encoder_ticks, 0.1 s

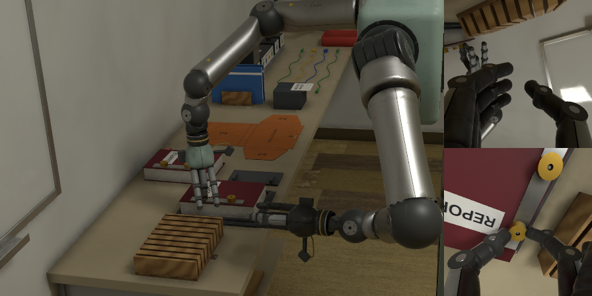R joints 89 6 -119 70 -59 12 40, 573 -25 74, -3 6 -100, -46 89 7, 16, tips 0 -17 144, 23 92 137, 0 16 146, -23 91 139. L joints -23 52 -65 122 66 8 -92, 357 200 138, 98 -18 -7, 19 91 37, 15, tips 0 18 144, 23 -15 146, 0 -15 146, -23 -15 146. Torso joints 797. Base. Camera -30 1720 956, 27 -89 -38, -96 -27 -6
3062,2115,690,2842,1375,2181,2498,16,0,-17,144,23,92,137,0,16,146,-23,91,139,1792,2638,1306,3439,2796,2142,1002,15,0,18,144,23,-15,146,0,-15,146,-23,-15,146,797,0,0,2048

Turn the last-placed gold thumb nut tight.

3045,2132,728,2852,1352,2143,2623,0,0,11,129,23,85,141,0,-26,119,-23,86,142,1791,2637,1305,3439,2797,2143,1001,15,0,18,144,23,-16,146,0,-15,146,-23,-16,146,797,0,0,2048
